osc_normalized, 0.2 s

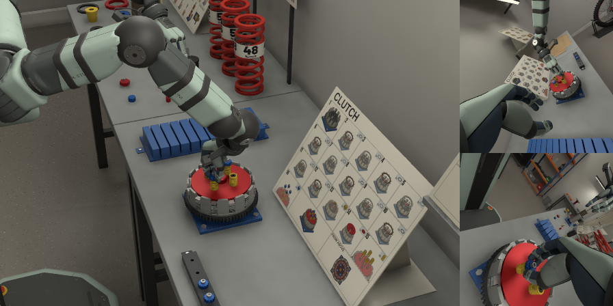R 472 -263 120, -1 0 -100, -19 98 0, 15, tips 12 26 104, 21 54 105, 5 53 105, -9 36 47. L 458 29 253, -5 -26 -97, -51 84 -20, 29, tips 13 -18 105, 20 -60 105, 5 -60 106, -8 -34 55. Base. Camera 95 -1469 1054, 27 78 -57, 94 -33 -1

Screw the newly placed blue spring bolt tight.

[-0.007, -0.006, -0.001, -0.007, -0.005, -0.688, 0.99, 0.000, 0.000, 0.000, 0.000, 0.000, 0.000, 0.000, 0.000, 0.000, 0.000, 0.000, 0.000, -0.002, -0.003, 0.001, 0.000, 0.000, 0.000, 0.28, 0.000, 0.000, 0.000, 0.000, 0.000, 0.000, 0.000, 0.000, 0.000, 0.000, 0.000, 0.000, 0.000, 0.000, 0.000]
